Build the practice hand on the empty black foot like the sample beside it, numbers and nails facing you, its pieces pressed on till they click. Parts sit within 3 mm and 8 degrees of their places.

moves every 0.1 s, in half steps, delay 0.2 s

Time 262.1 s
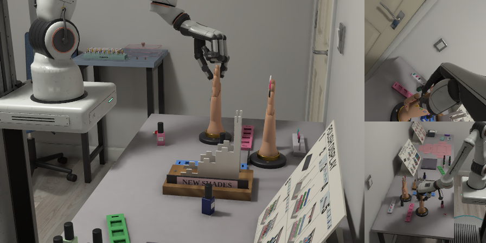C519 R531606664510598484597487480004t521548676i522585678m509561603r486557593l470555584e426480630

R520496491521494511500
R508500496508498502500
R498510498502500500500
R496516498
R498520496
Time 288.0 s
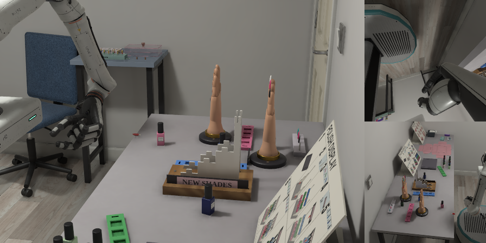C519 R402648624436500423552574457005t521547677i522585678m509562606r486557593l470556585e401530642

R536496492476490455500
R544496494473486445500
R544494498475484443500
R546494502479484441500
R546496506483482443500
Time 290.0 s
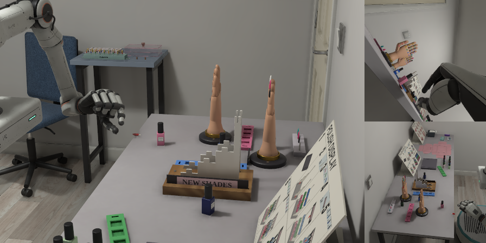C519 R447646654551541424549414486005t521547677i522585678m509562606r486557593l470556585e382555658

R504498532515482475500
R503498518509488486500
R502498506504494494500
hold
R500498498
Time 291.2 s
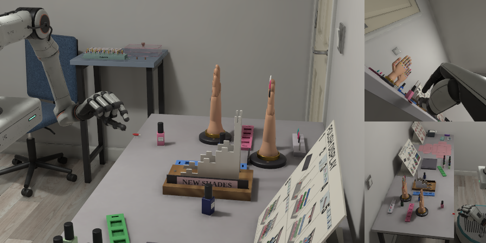C519 R450652663569537438533407481005t521547677i522585678m509562606r486557593l470556585e380565660

R518524493
R520516491
R518506491502500500500
R518500491
R516498493
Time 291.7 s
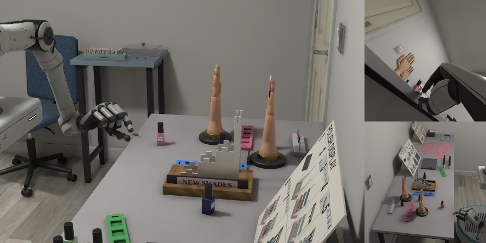C519 R454658661569537438532407481005t521547677i522585678m509562606r486557593l470556585e383572659

hold
hold
hold
Rt500506500i500495500
hold
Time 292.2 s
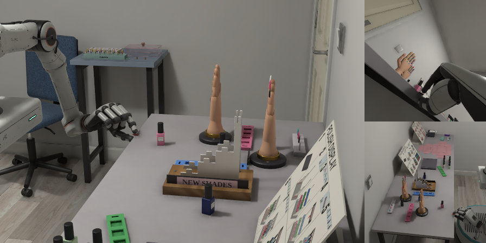C519 R456658661569537439533407481005t521547677i522585678m509562606r486557593l470556585e384572658

Rt500506500i501495500
Rt500505500i501495500
Rt500505500i501495500
Rt500505500i500499500
Rt500501499i500497499
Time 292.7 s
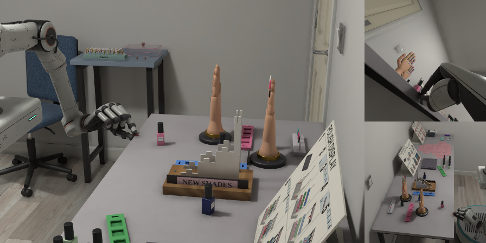C519 R456658661569537439533407481000t522556677i523579679m509562605r486557593l470556585e384572658

Rt500504498i501493497m500500498r500500499l501500499
Rt501507497i502488496m500499495r500500496l501500496
Rt501509497i502488496
Rm500500495r500500496l501501496
Rm500500495r500500496l501501496
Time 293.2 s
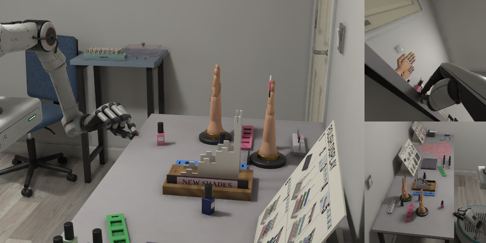C519 R456658661570537439533407481000t522557676i523577678m509561601r486557590l470556581e384572658

Rr500500496
Rm500500496r500501496l500501497
Rm500500496r500501496l500501497
hold
R500496498m500500496r499501496l500501497
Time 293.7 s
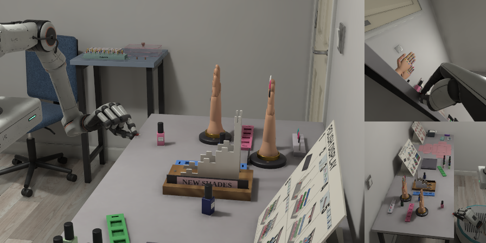C519 R456658661570537439532407481000t522557676i523577678m509561595r486558584l470558576e384572658

R500492498
R500488498m500501497r499501497l500501498
R504482498m500502498r500502498
R510474496
R520466495
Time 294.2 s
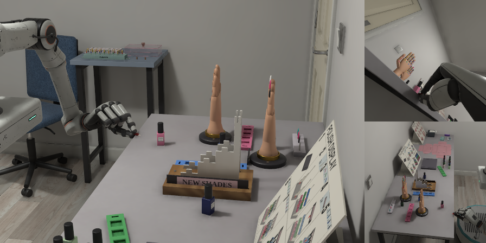C519 R457656660569537439533407481000t521557676i523576678m509563590r486559580l469559573e384569658

R536460492i501493498m500501499r499502499
R540462490i501496499
R530470491
R518480495t503509498i501494498
R508492498
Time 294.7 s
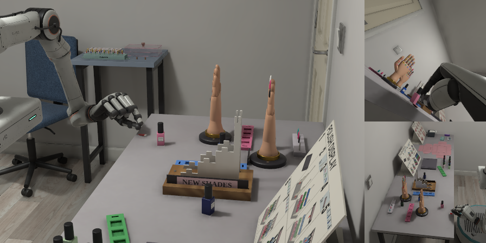C519 R464647659569538439533408480000t519557676i524573677m509564589r485561579l469559573e389561656

Rt503509497
R500498498t503510497i501493497
Rt502503499i499499500l500501499
Rm500499503r500499502l500499501
Rt502502499i500499500m500498505r501498504l501499503
R500490498t502503499m500498505r501498505l501498504
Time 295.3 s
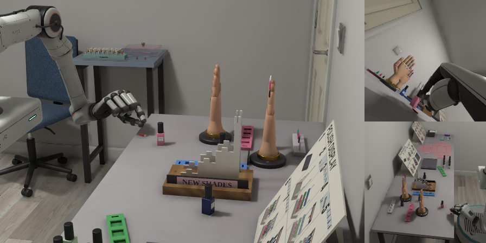C519 R465646659569538439533408480000t519557676i524574678m509564589r485561579l469560572e390560656

R500476498m500499504l501499503
R500464498i500499500r500499502l501499502
R498460498m500500502
R498468498r499500501l501500501
hold
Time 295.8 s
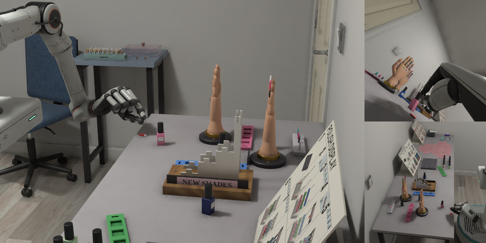C519 R465641659569538439533408480000t519556676i524574678m509562595r486559585l469557577e389554656

R500496498
hold
hold
Rt502501500i500503501
Rt502486503i499515503m500500502r500500501
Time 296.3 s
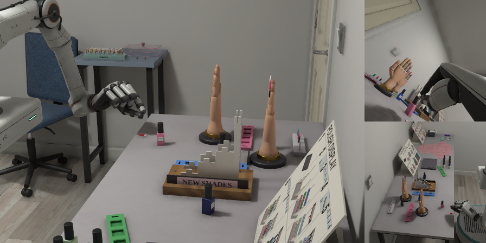C519 R465638659569538439533408481000t519556676i524574678m509562596r486559585l470557578e389552655

Rt500464505i497549504m500500505r500500503l501499502
Rt501447502i498558500m500500507r500498504l501499503
Rt501444496i499551495m500500507r500497505l501499505
Rt501462494i500529494m500500503r500498505l500499505
Ri500516496m500500502r500500503l500500503
Rr500501502l500500502
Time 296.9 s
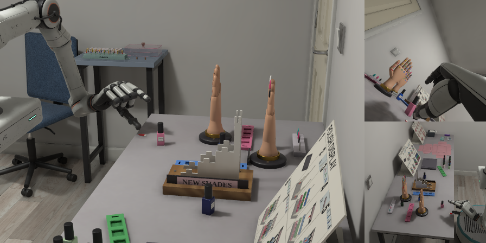C519 R465638659569537439533408481089t521492677i521642678m509562605r486556591l470556583e389552655

Ri500502500
R500498496498502502500t500502500i500491502
R497496482492508510500t500508500i500488502
R494492464487516523500t500513500i500489501
R489490446482524535500t500512500i500492499
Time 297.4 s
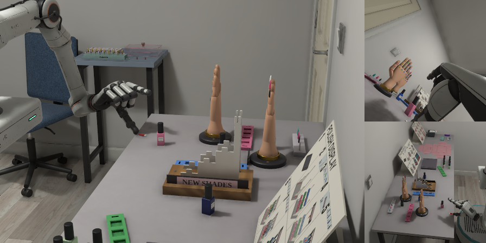C519 R465638658568538437534408481089t522491676i521641678m509562605r486557593l470556585e390552655

R483490437478530543500t500511500i500491499
R475494435478532549500t500513500i500489500
R471496437480532551500t500512500i500488500
R467498440482530551500t500511500i500488500
R461500442485528553500t500508496i500489497
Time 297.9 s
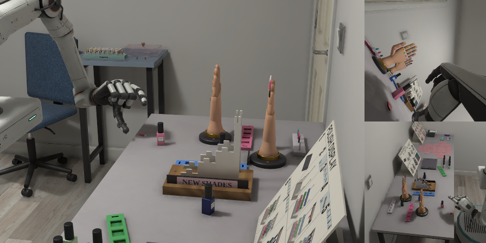C519 R459637642535543417561422486060t522512677i521625678m509562605r486557593l470556585e393540651

R457500448487526555500t500509490i500488489
R456500452489526557500t500509483i501488481
R452502456493526556500i502489483
R450504458497524558500t501504491i502490490
R446504465501522558500t502507494i502490497
